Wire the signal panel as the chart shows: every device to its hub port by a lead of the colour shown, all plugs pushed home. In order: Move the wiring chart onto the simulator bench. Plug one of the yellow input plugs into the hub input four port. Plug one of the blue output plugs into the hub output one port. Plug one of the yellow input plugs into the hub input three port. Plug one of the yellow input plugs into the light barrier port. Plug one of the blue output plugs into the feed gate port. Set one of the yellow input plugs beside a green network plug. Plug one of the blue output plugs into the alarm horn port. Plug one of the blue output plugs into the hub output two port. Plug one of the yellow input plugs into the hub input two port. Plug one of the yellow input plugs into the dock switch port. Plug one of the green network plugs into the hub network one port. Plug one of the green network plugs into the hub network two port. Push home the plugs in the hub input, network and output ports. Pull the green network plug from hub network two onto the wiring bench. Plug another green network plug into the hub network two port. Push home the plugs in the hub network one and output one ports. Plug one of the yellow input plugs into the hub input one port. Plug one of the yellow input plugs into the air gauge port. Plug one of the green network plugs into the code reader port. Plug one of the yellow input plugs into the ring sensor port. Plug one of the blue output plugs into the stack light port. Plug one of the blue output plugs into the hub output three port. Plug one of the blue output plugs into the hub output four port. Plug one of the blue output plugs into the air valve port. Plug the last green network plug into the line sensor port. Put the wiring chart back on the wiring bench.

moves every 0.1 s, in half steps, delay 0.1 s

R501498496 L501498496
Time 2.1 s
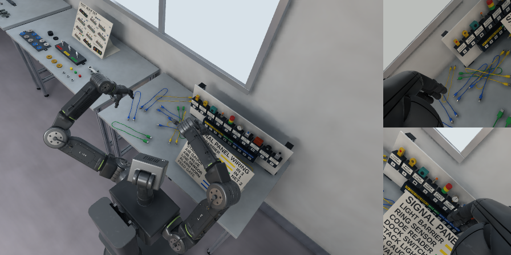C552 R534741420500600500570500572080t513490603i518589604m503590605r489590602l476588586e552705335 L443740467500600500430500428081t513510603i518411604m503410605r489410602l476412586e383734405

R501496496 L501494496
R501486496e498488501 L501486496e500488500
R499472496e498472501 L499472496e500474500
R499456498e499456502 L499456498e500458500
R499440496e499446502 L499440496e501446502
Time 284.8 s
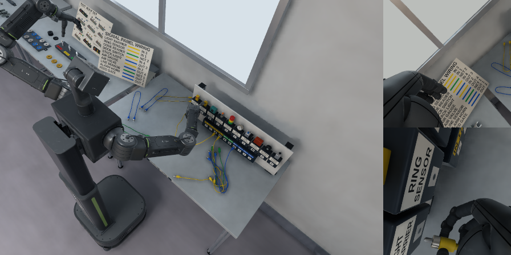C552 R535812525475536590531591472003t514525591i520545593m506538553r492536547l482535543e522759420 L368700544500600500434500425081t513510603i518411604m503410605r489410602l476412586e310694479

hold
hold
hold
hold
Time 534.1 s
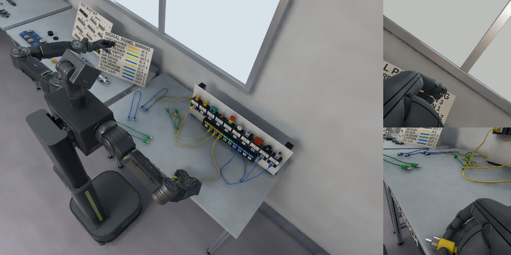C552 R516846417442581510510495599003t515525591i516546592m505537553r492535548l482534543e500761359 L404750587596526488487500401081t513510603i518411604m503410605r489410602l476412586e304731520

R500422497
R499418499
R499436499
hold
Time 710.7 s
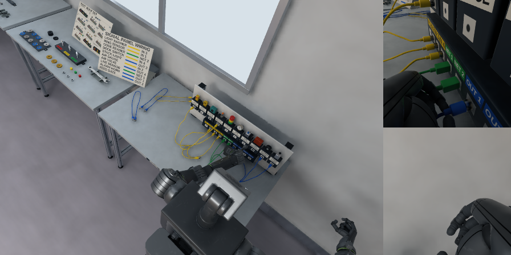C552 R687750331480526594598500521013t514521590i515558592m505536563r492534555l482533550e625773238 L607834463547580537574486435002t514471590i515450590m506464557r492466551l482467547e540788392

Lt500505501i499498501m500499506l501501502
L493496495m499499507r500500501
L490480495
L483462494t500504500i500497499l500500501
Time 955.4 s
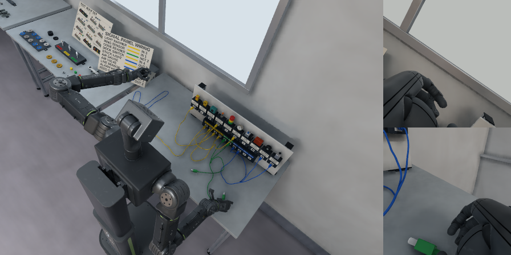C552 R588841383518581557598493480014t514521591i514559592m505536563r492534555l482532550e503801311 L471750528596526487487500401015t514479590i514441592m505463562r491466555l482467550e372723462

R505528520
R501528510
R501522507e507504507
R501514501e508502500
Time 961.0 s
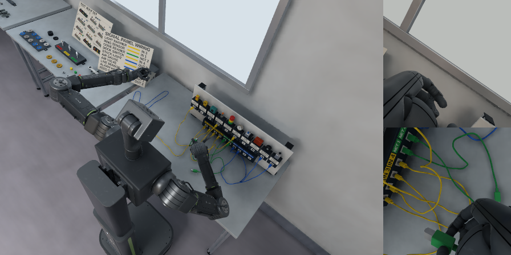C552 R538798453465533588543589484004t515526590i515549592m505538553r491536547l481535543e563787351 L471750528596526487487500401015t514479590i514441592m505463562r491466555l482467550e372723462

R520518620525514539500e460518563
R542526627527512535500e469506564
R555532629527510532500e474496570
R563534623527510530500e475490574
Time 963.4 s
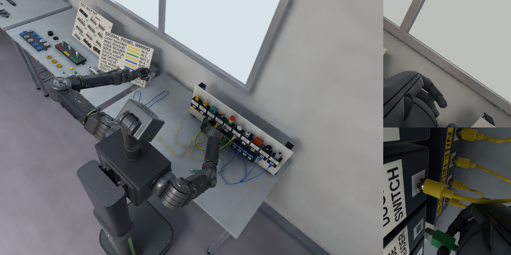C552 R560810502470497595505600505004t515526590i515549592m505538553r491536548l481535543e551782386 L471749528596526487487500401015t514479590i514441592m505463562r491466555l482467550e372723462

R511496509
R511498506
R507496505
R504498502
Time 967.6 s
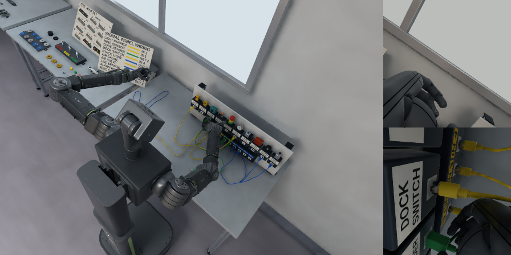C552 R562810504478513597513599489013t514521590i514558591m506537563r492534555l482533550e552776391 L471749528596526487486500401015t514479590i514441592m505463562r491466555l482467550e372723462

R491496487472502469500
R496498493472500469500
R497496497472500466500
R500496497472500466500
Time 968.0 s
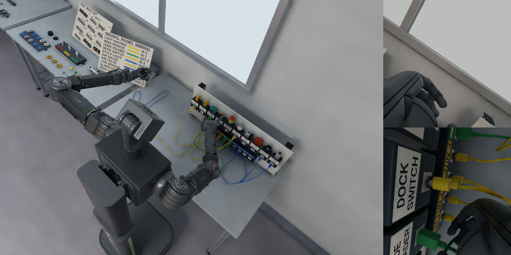C552 R561811502483530594528593475013t514521590i514558591m506536563r492534555l482533550e553774392 L471750528596526487487500401015t514479590i514441592m505463562r491466555l482467550e372723462

R499496499472500466500
R500496497470500467500
R497496497470500467500e481458542
R499496496470502467500e481452544
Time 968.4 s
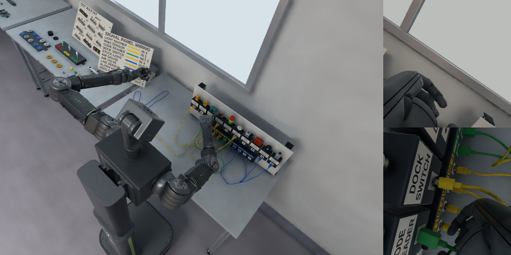C552 R561811502489547588543582462013t514521590i514558591m506536563r492534555l482533550e551769397 L471750528596526487487500401015t514479590i514441592m505463562r491466555l482467550e372723462

R500496497472502466500e478446547
R502496496472502466500
R500496497472500466500e459450550
R500496497470500467500
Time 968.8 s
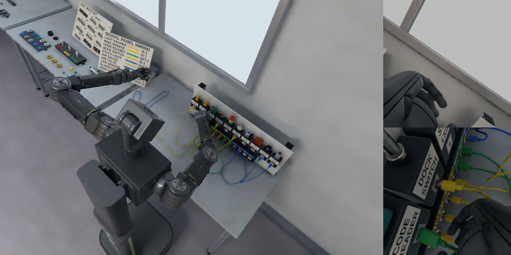C552 R561812502499560580556566451013t514521590i514558591m506536563r492534555l482533550e548762403 L471750528596526487487500401015t514479590i514441592m505463562r491466555l482467550e372723462

R500496497470500467500
R500496497470500467500
R500492494473500468500
R503478489480492475500
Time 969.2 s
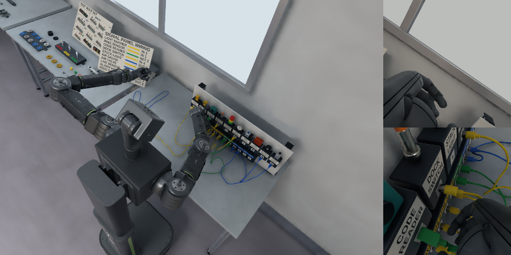C552 R562812502509571569566548442013t514521590i514558591m506536563r492534555l482533550e540757410 L471750528596526487487500401015t514479590i514441592m505463562r491466555l482467550e372723462

R504462478488484484500e543486485
R495450459496474493500e607488451
R484448444499468499500e625478438
R480462448500472500500e597478450
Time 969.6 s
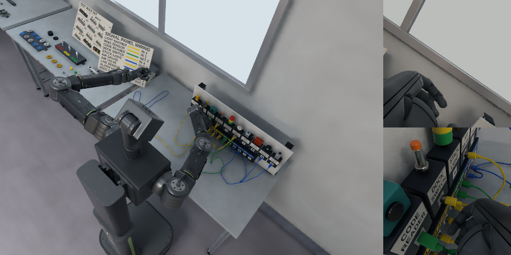C552 R562807499511574566575537445013t514521590i514558591m506536563r492534555l482533550e542754410 L471750528596526487486500401015t514479590i514441592m505463562r491466555l482467550e372723462

hold
R488492481
R495496491499496501500
hold
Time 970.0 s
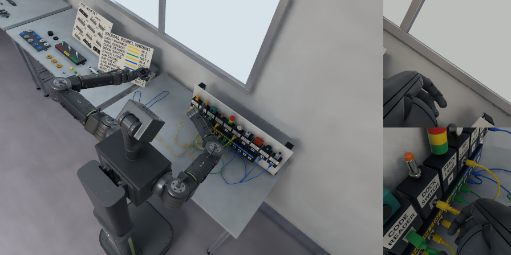C552 R559803494505575566580537453013t514521590i514558591m506536563r492534555l482533550e554752404 L471749528596526487486500401015t514479590i514441592m505463562r491466555l482467550e372723462

hold
hold
hold
hold
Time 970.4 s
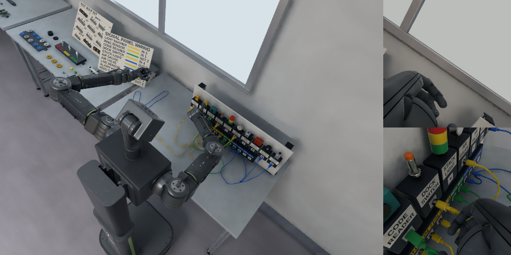C552 R559803494504575566580537453013t514521590i514558591m506536563r492534555l482533550e555751404 L471750528596526487486500401015t514479590i514441592m505463562r491466555l482467550e372723462

R497498497
hold
hold
hold
R491476473499484499500e534476480
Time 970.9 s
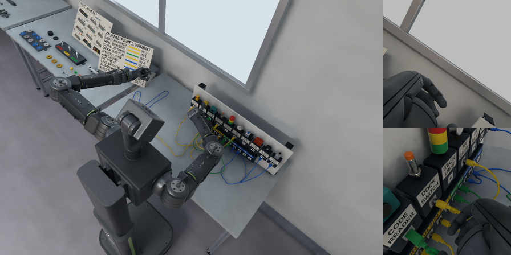C552 R559803494504575566580537453013t514521590i514558591m506536563r492534555l482533550e555751404 L471750528596526487487500401015t514479590i514441592m505463562r491466555l482467550e372723462

R486458448500468497500e566460456
R487450423499456496500e591440431
R493460406499450496500e595442417
R505476395496446496500
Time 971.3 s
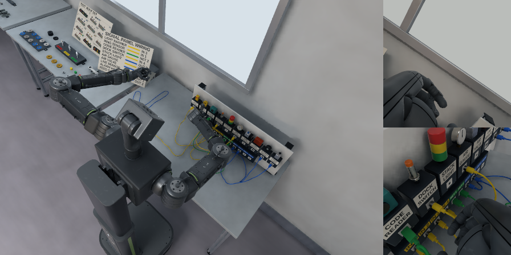C552 R557798487496575566587536466013t514521590i514558591m506536563r492534555l482533550e562747398 L471750528596526487486500401015t514479590i514441592m505463562r491466555l482467550e372723462

R513490389496446496500
R518500386496444496500
R520504385497446497500
R520506385499444496500
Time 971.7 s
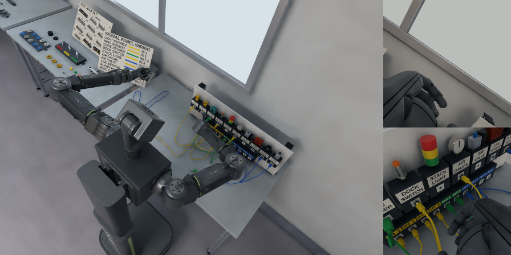C552 R558796471480576562594533490013t514521590i514558591m506536563r492534555l482533550e576741383 L471750528596526487486500401015t514479590i514441592m505463562r491466555l482467550e372723462

R520504385499444496500
R520506385500444494500
R521506386502446496500
R521506386502446496500
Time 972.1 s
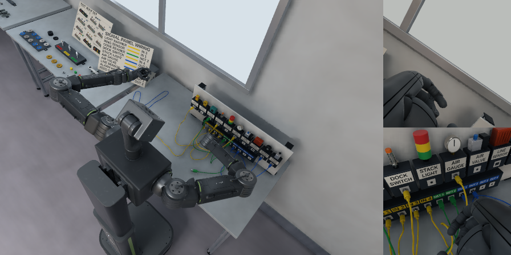C552 R561797454465577553594530517013t514521590i514558591m506536563r492534555l482533550e584740363 L471749528596526487486500401015t514479590i514441592m505463562r491466555l482467550e372723462

R521506386502446496500
R521504386502444496500
R521504389502446496500e495470375
R517504403503452497500e490474393
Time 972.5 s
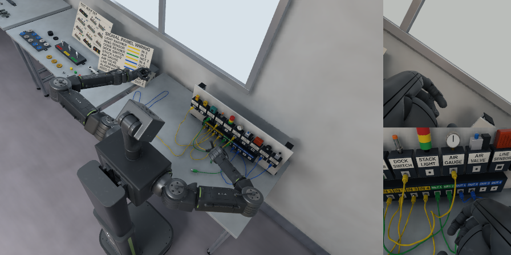C552 R564798437454578542586528543013t514521590i514558591m506536563r492534555l482533550e587738342 L471749528596526487486500401015t514479590i514441592m505463562r491466555l482467550e372723462

R515502421503462497500
R510502448
R506500473501486499500
R502500487500494500500
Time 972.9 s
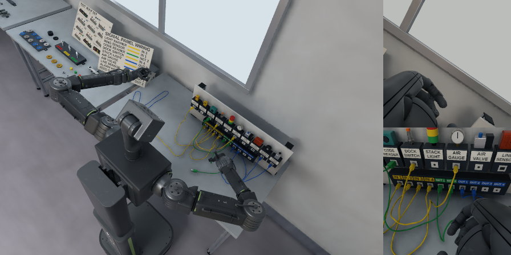C552 R566799426448578534577526559013t514521590i514558591m506536563r492534555l482533550e585735327 L471749528596526487486500401015t514479590i514441592m505463562r491466555l482467550e372723462

hold
hold
hold
hold
B500504500
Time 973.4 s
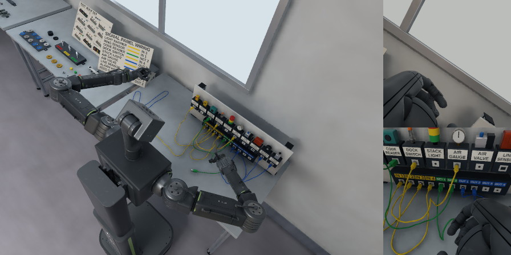C552 R566799425447578533575526560013t514521590i514558591m506536563r492534555l482533550e585735326 L471750528596526487486500401015t514479590i514441592m505463562r491466555l482467550e372723462

B500511500
B500519500
B499527500
R493498504 B499535500
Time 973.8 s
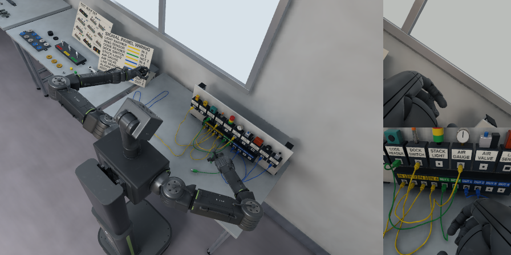C552 R563799428447578533575526560013t514521590i514558591m506536563r492534555l482533550e582735328 L468749531596526487487500401015t514479590i514441592m505463562r491466555l482467550e369723465

B499542500
B499548500
B499554500
B499559500
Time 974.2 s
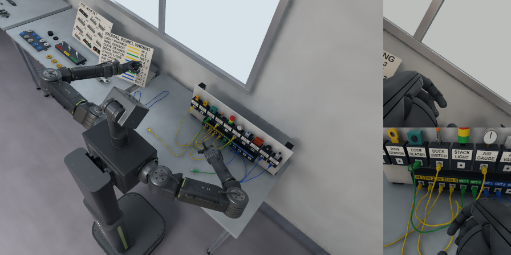C552 R549799440447578533575526560013t514521590i514558591m506536563r492534555l482533550e569735339 L454749543596526487487500401015t514479590i514441592m505463562r491466555l482467550e356723475

B499563500
B499565500
B499567500
B499569500
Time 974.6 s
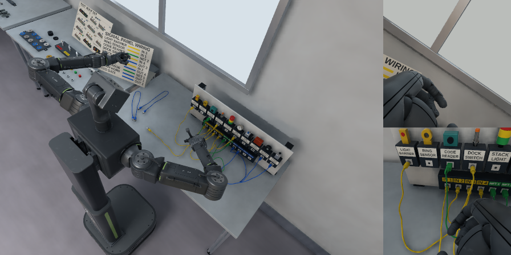C552 R529799458447578533576526560013t514521590i514558591m506536563r492534555l482533550e550735356 L434750561596526487486500401015t514479590i514441592m505463562r491466555l482467550e337723492

B499569500
B498568500
B498566500
B499563500
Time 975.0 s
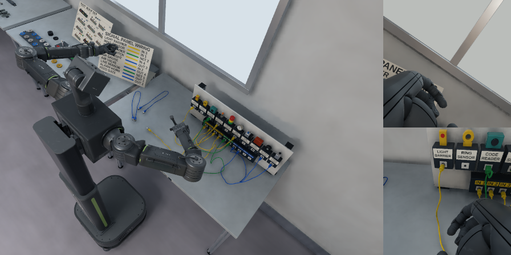C552 R508799477447578533576526560013t514521590i514558591m506536563r492534555l482533550e529735375 L412750580596526487486500401015t514479590i514441592m505463562r491466555l482467550e316723511

B499559500
B499555500
B499549500
B499542500
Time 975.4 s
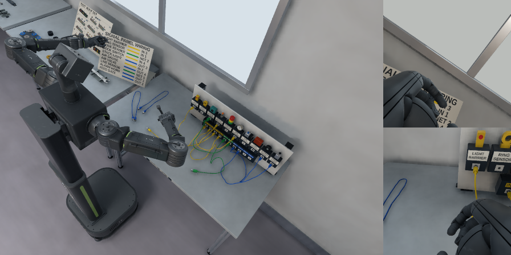C552 R489799493447578533576526560013t514521590i514558591m506536563r492534555l482533550e510735391 L394750596596526487486500401015t514479590i514441592m505463562r491466555l482467550e298723528

B499535500
B500529500
B500521500
B500512500
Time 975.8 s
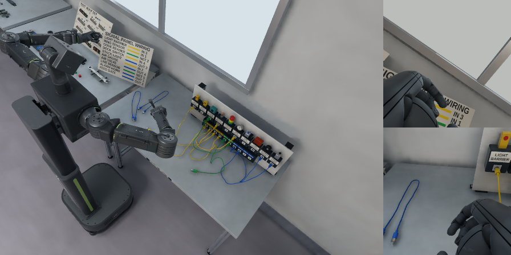C552 R479799502447578533576526560013t514521590i514558591m506536563r492534555l482533550e499735401 L384749605596526487486500401015t514479590i514441592m505463562r491466555l482467550e286723538

hold
hold
hold
hold
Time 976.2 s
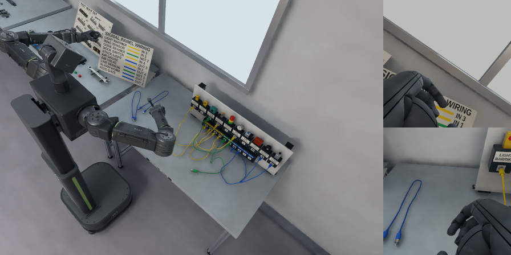C552 R478799503447578533576526560013t514521590i514558591m506536563r492534555l482533550e497735403 L383749606596526487486500401015t514479590i514441592m505463562r491466555l482467550e284723540

hold
hold
hold
hold
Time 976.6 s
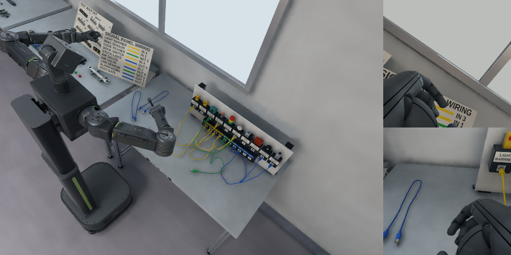C552 R478799503447578533576526560013t514521590i514558591m506536563r492534555l482533550e497735404 L383750606596526487487500401015t514479590i514441592m505463562r491466555l482467550e284723540

R501544489506496495500
R498590480511492488500
R497630473515488481500
R493646469518486478500
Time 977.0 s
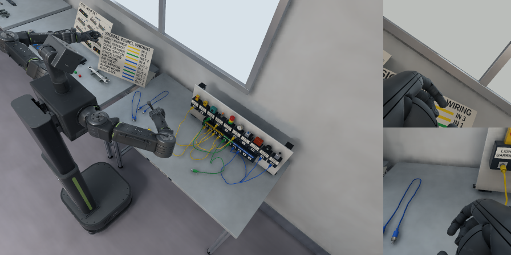C552 R478806502449579534575522562013t514521590i514558591m506536563r492534555l482533550e497737403 L383750606596526487486500401015t514479590i514441592m505463562r491466555l482467550e284723540

R493652466521486478500
R493650466519486480500
R492634467516488482500
R493608471513490485500
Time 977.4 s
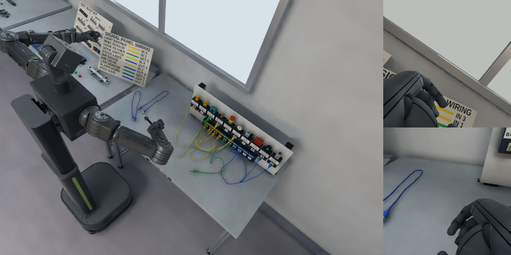C552 R478829498455581538572507569013t514521590i514558591m506536563r492534555l482533550e494751402 L383750606596526487486500401015t514479590i514441592m505463562r491466555l482467550e284723540

R495572480
hold
hold
hold
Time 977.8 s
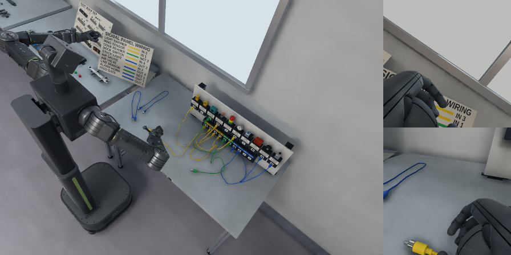C552 R477840495458581541569500572013t514521590i514558591m506536563r492534555l482533550e489762400 L383749606596526487486500401015t514479590i514441592m505463562r491466555l482467550e284723540

hold
hold
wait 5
R481502515504492499500e502508517
R466508528507486496500
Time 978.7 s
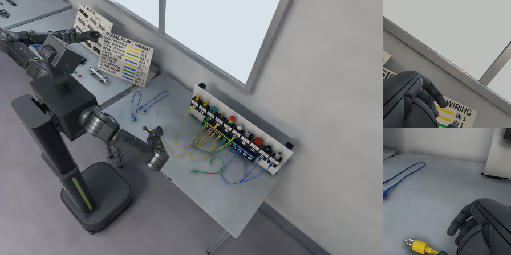C552 R477840495458581541569500572013t514521590i514558591m506536563r492534555l482533550e489763399 L383750606596526487486500401015t514479590i514441592m505463562r491466555l482467550e284723540

R457516536507482493500
R460524533506484495500
R471528524504490496500
R481530515
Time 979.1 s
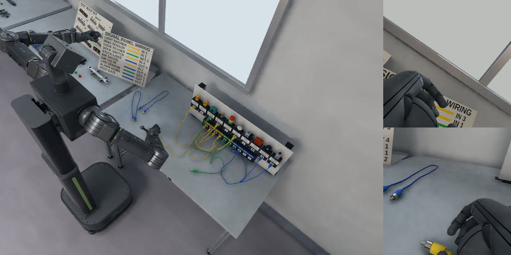C552 R471843500457581540563496577013t514521590i514558591m506536563r492534555l482533550e488766403 L383750606596526487487500401015t514479590i514441592m505463562r491466555l482467550e284723540

R490528507
R494524503
R497516500
hold
